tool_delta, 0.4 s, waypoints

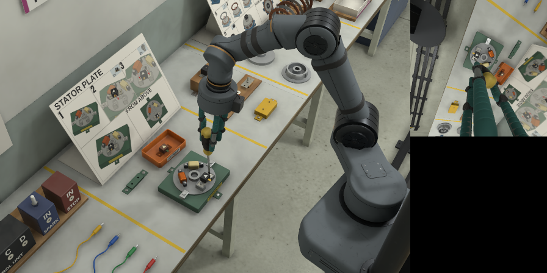R 24 1068 974, -8 100 -4, -82 -9 -56, 38. Base. Camera 1274, 0 73 68, 100 -1 0

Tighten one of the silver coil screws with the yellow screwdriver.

R502501501500493591484 B500500500
